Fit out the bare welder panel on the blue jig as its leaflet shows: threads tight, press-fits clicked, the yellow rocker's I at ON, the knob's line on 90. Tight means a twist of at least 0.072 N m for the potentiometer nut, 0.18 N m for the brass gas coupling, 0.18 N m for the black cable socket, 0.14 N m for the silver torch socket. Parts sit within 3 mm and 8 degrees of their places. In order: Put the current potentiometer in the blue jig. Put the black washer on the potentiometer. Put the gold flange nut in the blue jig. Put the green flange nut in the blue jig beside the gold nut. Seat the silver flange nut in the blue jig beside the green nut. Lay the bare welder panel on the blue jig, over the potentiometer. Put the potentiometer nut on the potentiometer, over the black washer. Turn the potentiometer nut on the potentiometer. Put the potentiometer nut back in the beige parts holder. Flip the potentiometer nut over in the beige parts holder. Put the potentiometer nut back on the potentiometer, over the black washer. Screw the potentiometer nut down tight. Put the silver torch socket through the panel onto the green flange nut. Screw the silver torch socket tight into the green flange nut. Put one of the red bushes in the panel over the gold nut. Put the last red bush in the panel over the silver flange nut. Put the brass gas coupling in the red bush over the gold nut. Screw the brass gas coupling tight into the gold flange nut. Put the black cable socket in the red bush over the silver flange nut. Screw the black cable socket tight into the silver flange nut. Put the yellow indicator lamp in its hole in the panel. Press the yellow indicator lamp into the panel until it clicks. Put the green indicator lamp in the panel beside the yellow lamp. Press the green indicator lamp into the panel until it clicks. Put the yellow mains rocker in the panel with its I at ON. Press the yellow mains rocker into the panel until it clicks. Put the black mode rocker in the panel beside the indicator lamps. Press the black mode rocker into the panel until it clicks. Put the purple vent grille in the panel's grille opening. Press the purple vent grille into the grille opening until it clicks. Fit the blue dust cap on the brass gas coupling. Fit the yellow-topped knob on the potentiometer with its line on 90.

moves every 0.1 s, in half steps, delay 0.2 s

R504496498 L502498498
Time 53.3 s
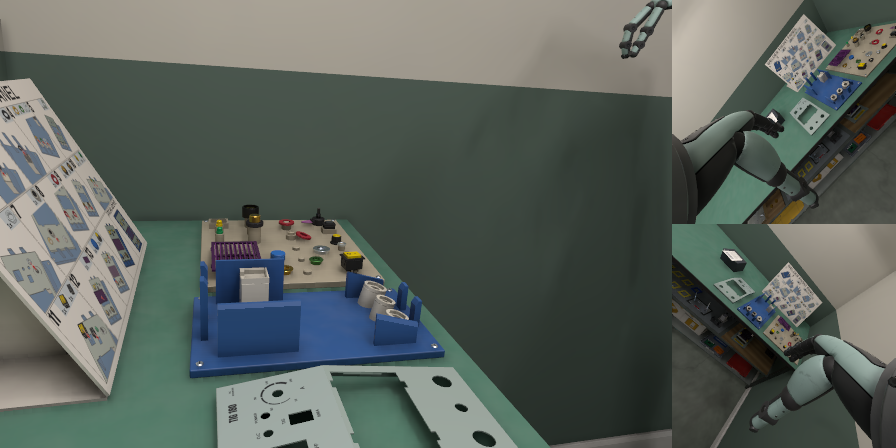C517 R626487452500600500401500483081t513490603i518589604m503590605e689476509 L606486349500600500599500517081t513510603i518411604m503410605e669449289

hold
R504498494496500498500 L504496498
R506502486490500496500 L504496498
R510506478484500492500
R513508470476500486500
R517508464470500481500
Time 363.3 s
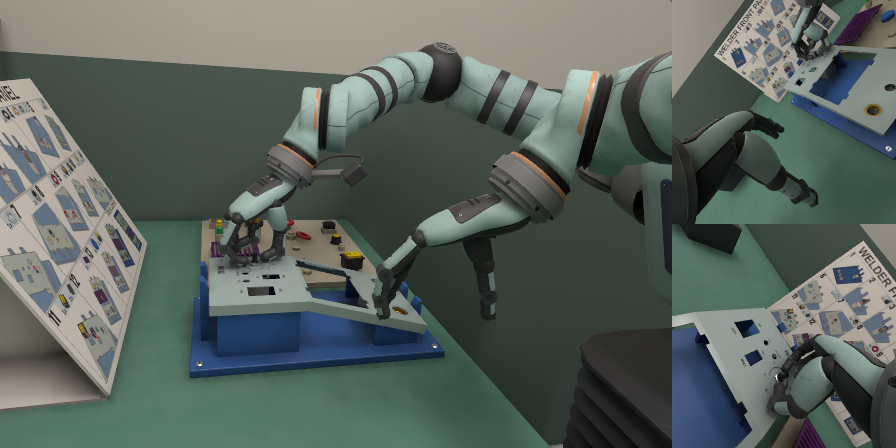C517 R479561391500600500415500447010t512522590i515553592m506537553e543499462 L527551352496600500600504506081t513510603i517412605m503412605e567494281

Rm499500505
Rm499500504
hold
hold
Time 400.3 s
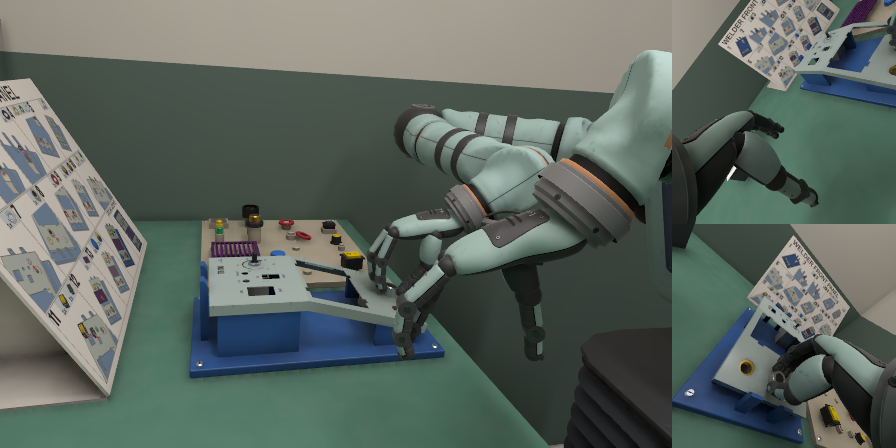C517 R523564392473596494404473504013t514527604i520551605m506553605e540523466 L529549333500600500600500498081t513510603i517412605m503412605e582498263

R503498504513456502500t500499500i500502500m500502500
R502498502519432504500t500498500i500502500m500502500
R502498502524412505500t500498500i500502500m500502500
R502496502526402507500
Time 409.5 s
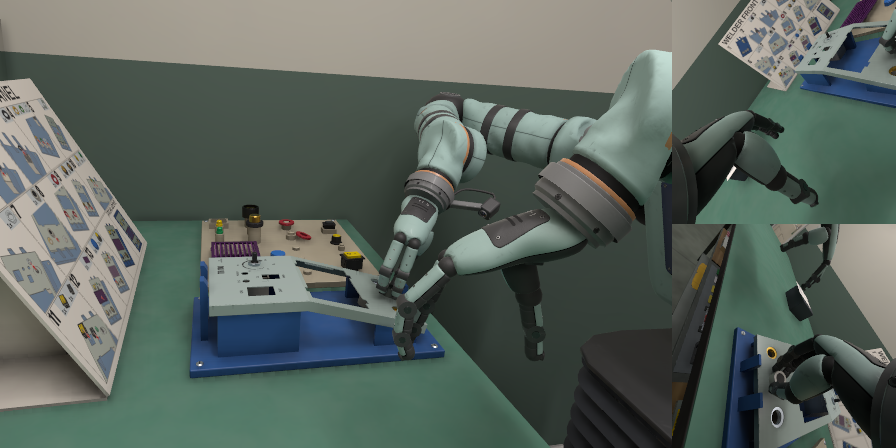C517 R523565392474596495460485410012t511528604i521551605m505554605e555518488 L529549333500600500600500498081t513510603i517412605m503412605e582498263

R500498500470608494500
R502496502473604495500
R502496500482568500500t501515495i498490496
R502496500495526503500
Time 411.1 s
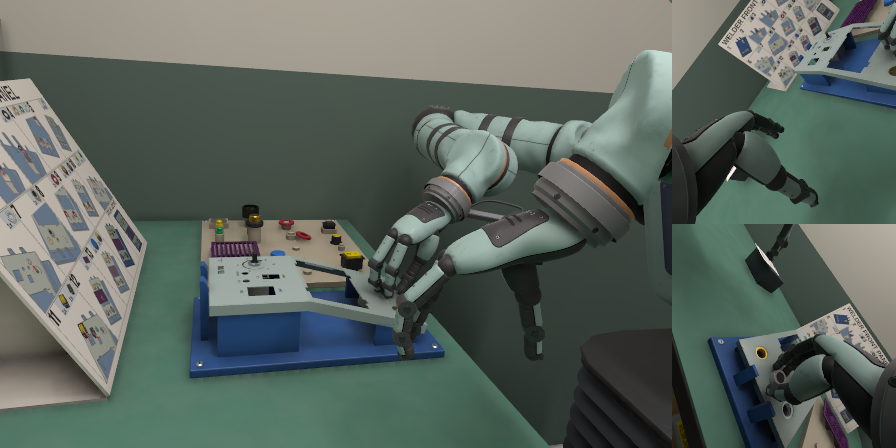C517 R523565392474596495432478430021t513524605i522555606m505558605e551524484 L529549333500600500600500498081t513510603i517412605m503412605e582498263

R498494500524400507500i499501500m500498500
R498494500524402505500
R500494498526402505500
R502494498528400507500
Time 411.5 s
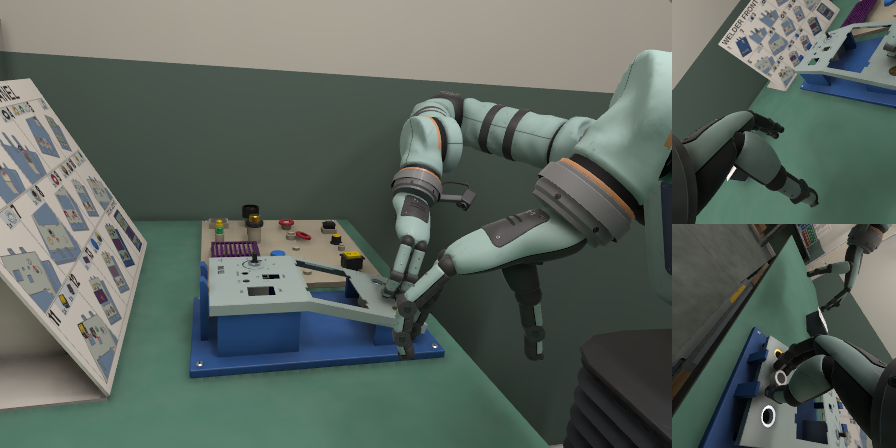C517 R523565393472596495500495400023t513522605i521557606m505558605e555518488 L529549333500600500600500498081t513510603i517412605m503412605e582498263

R502496498528400507500
R502496500527400505500
R502496500527402505500
R502496498528408507500
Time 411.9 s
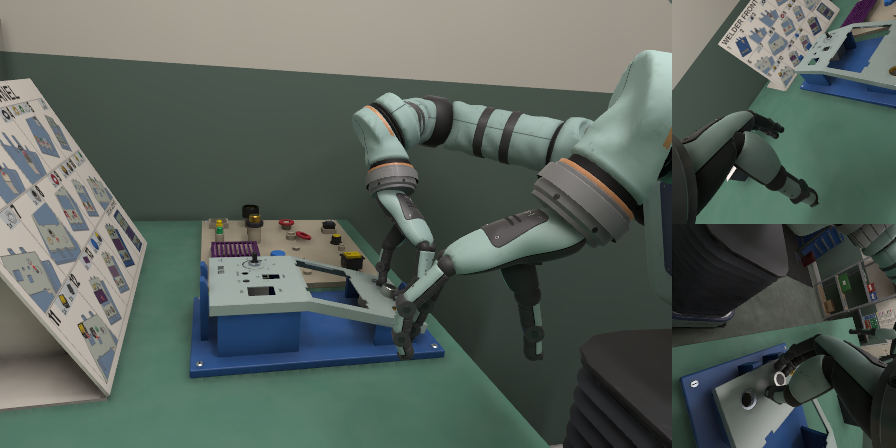C517 R523565393472596494567515428023t513521605i521557606m505558605e547520479 L529549333500600500600500498081t513510603i517412605m503412605e582498263

R502496498517442505500
hold
R502496502502496502500
hold
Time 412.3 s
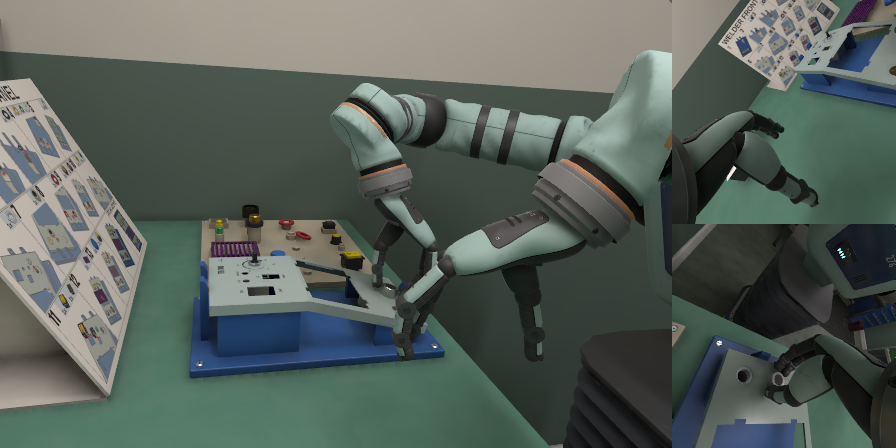C517 R523564392473596493593524474023t513521605i521557606m505557605e540519466 L529550333500600500600500498081t513510603i517412605m503412605e582498263

hold
Rt500504500i499496500m500497500
Rt500506500i499494500m500495500
Ri500494500m500495500
Rt500501500i500494500m500495500
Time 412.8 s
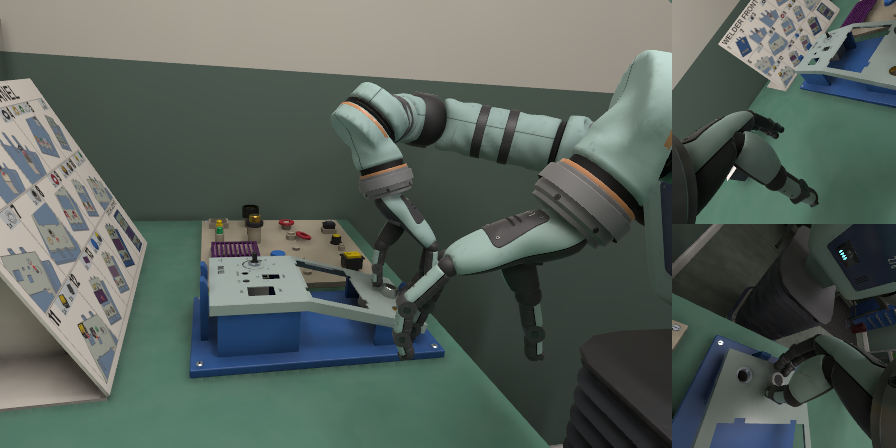C517 R523564392473596494594525475023t513521605i521557606m505557605e540518465 L529549333500600500600500498081t513510603i517412605m503412605e582498263

Rt500503499i500497499m500499499
Rt501513496i499495498m500495498
Rt502524491i498491496m500491495
Rt503531487i497487495m499487494
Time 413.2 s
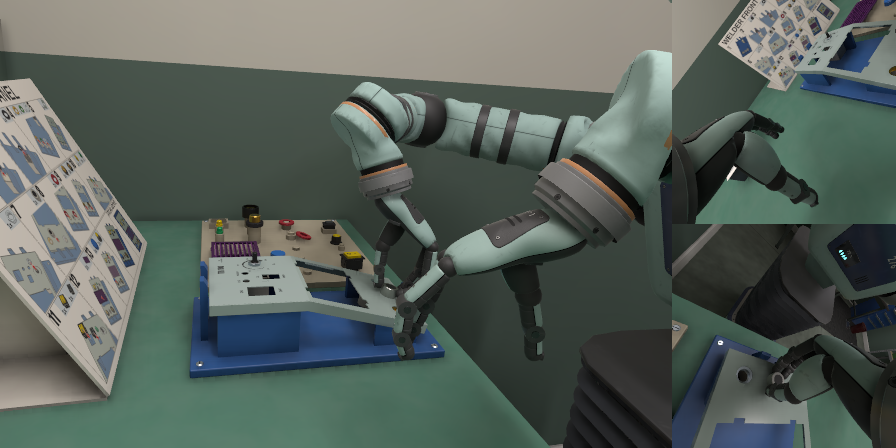C517 R523564392473596494594525475016t513523605i520551606m505553606e540518465 L529549333500600500600500498081t513510603i517412605m503412605e582498263

R502498502498508498500t503529488
R504498501487544497500i498487495e515504532
R504498499476584495500m500487494
R504498501470602494500
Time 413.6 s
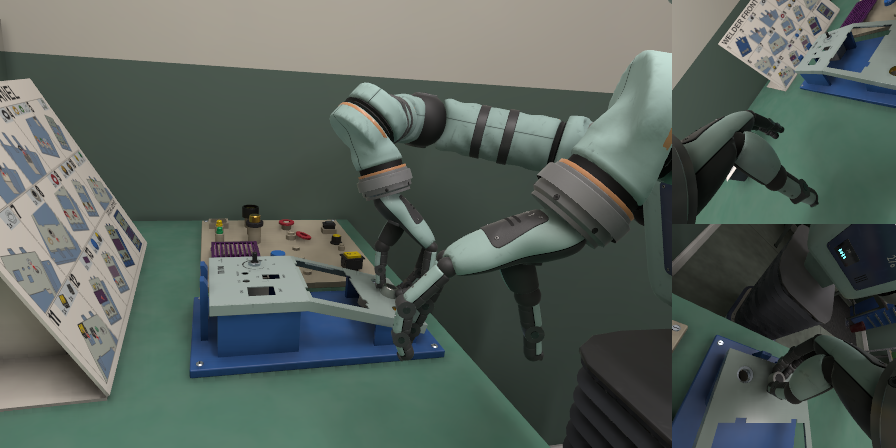C517 R523564393473596494593524473012t513527605i519551605m504553605e540518466 L529549333500600500600500498081t513510603i517412605m503412605e582498263

R502498502468604494500
R502498500468604494500
R502498500470606494500
R502498502470602494500
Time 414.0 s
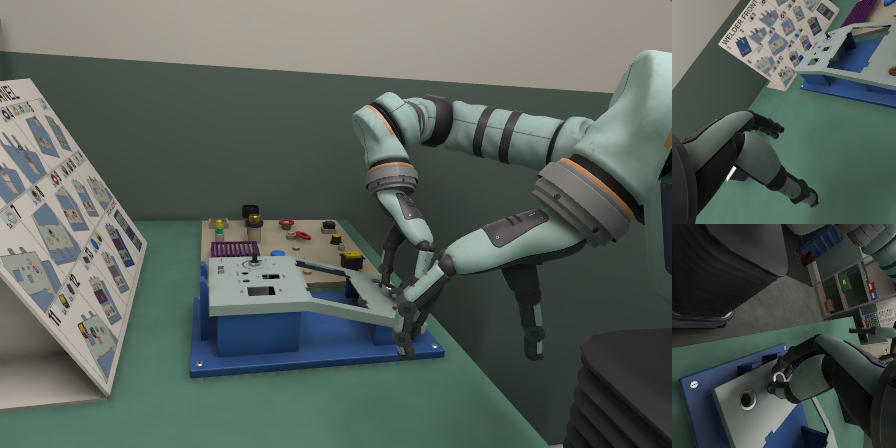C517 R523564393473596494552510415011t513527605i521550605m504553605e548519480 L529549333500600500600500498081t513510603i517412605m503412605e582498263

R502500502470596494500
R502500500470596494500
R502498500470598494500
R502498500471602496500
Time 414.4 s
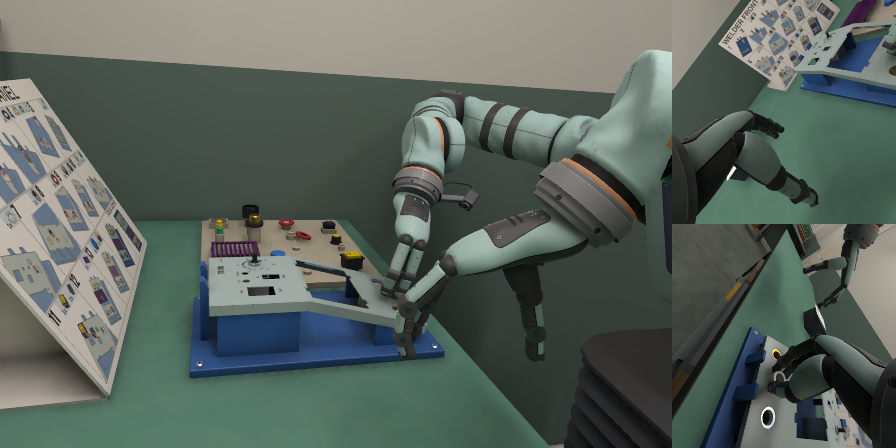C517 R523565392473596495486491401011t513528604i521550605m504553605e555518489 L529549333500600501600500498081t513510603i517412605m503412605e582498263

R500498500471606496500t503525488i497486494m500485493
R500498502468608494500e440518414
R500498502470606494500
R500496500481574498500
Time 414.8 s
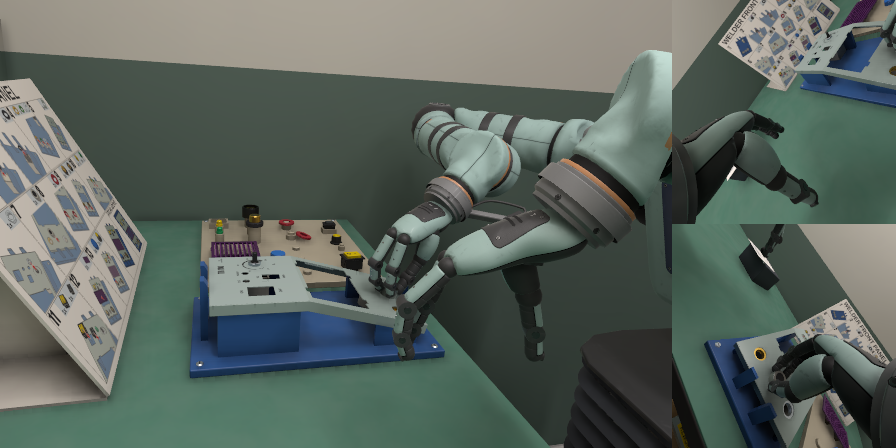C517 R523565392474596494417475450011t513528604i521551605m504554605e549524481 L529549333500600500600500498081t513510603i517412605m503412605e582498263

R500496502494530501500
hold
hold
R502498502500500500500t506525489m501485493
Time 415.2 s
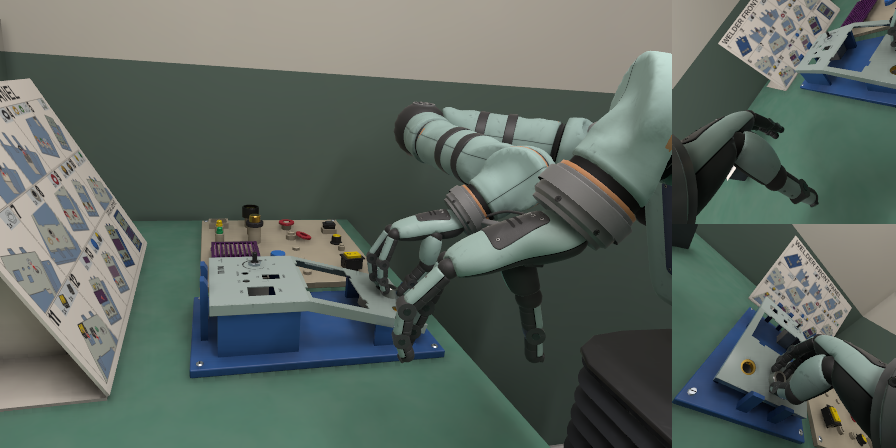C517 R523565392473596493404474504011t511528604i522549605m503553605e540523466 L529550333500600501600500498081t513510603i517412605m503412605e582498263

hold
R503496504
hold
hold
R502496502t507526489i495486494
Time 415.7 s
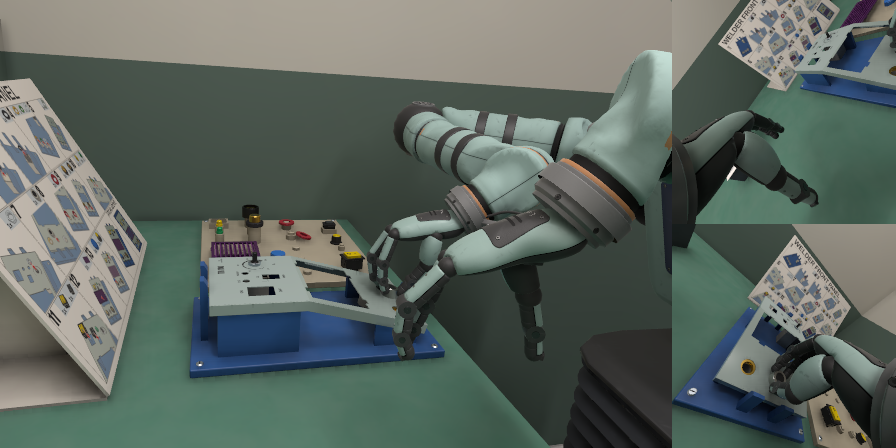C517 R523565392473596494404474504011t511528604i522549605m504554605e540522466 L529550333500600500600500498081t513510603i517412605m503412605e582498263

hold
hold
hold
Rt505516494i498491497m501490496
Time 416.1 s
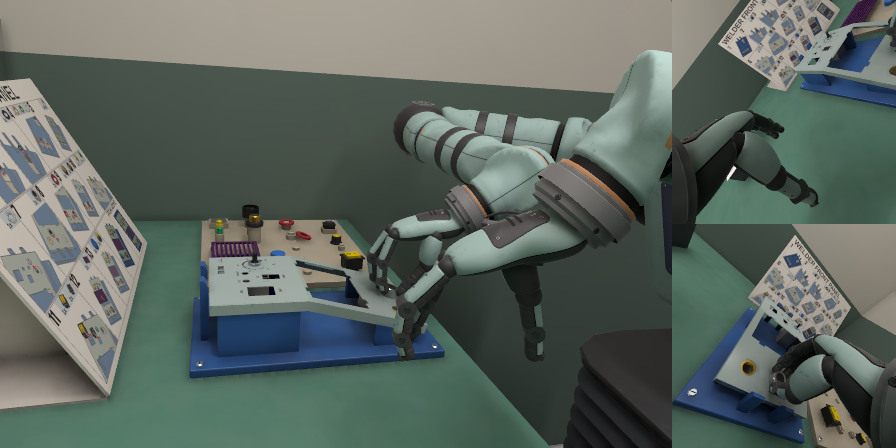C517 R523565392473596494404474504011t511528604i520550605m504553605e540522466 L529549333500600500600500498081t513510603i517412605m503412605e582498263

Rt501503499i500498499m500498499
Rt500499500i500501500m500501500
Rt500499500i500501500m500501500
Rt500498500i499502500m500502500
Rt500498500i499502500m500502500
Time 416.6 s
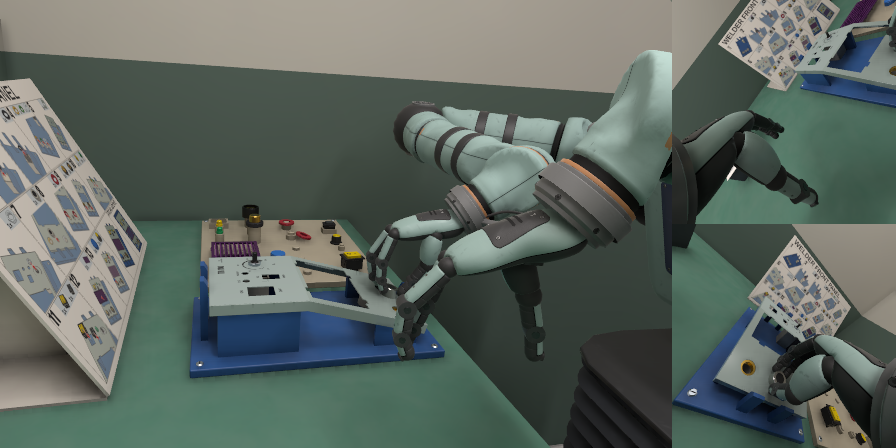C517 R523565392473596494404474504015t511526604i521552605m504555606e540522466 L529549333500600500600500498081t513510603i517412605m503412605e582498263

Rt500496500i499503500m500504500
Ri500503500m500502500
Rt500498500i500502499m500500499
Rt501498500m500498500
R504498501504484501500t501499500i500501500m501499500
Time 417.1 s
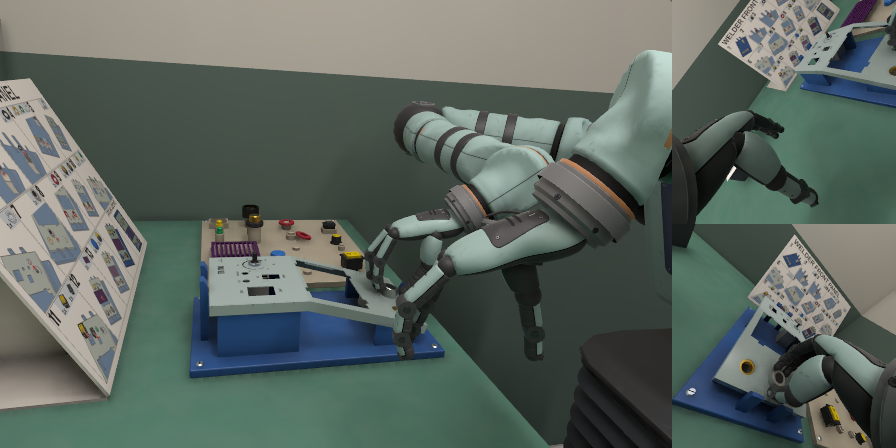C517 R523565392473596494404474504022t511523604i520556605m504558606e540522466 L529549333500600500600500498081t513510603i517412605m503412605e582498263

R503498504515446503500t502499500
R501498504524414505500t501500500m501500500
R501496504526402509500
R503496504526398509500
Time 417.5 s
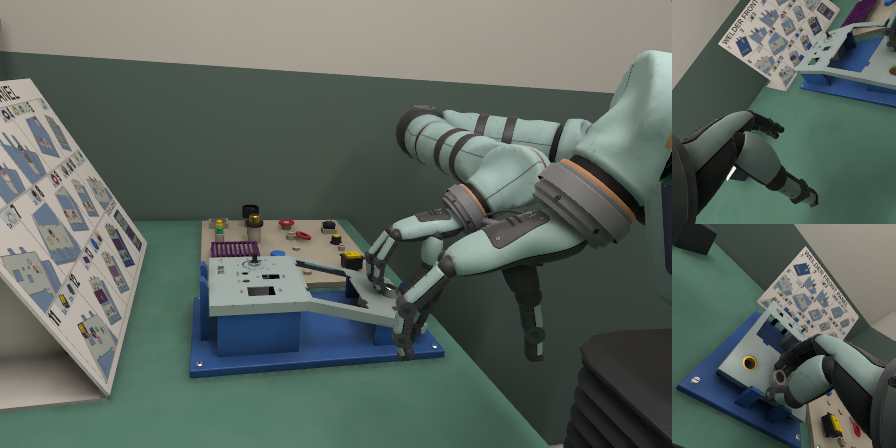C517 R523565392474596494405474485023t512521604i520557605m505557605e543525472 L529550333500600501600500498081t513510603i517412605m503412605e582498263

R502496502528398507500e548464554
R500496500528398507500
R500496500526400507500
R498494500519416504500
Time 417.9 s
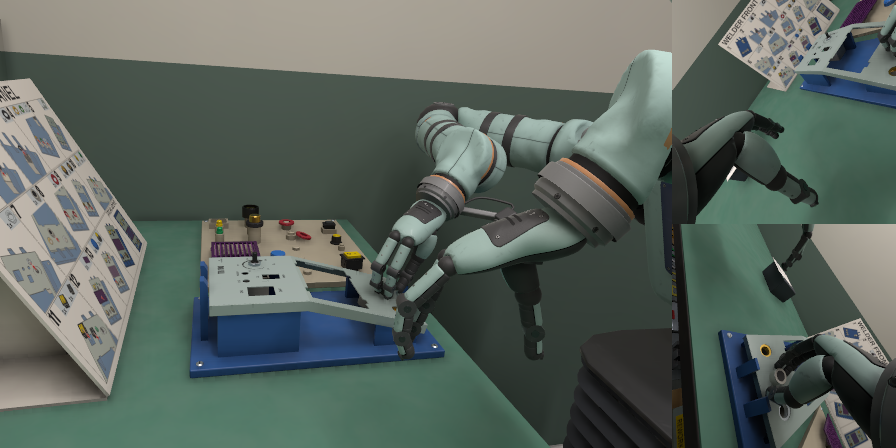C517 R523565393473596496444481419024t512521604i520558605m505558606e554521487 L529549333500600500600500498081t513510603i517412605m503412605e582498263

R498494498509454502500m501499499
R502494498
hold
hold
